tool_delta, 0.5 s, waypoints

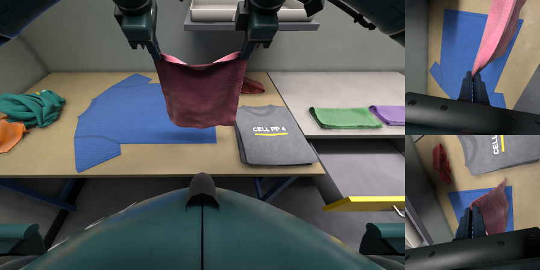R 114 153 414, 0 88 47, 0 47 -88, 4. L -123 156 415, 0 89 46, 1 46 -89, 4. Base. Head 0 50. Camera 1309, 0 77 64, 100 0 0

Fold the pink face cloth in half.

R499474550501500500496 L491474547501500500496 B500500500
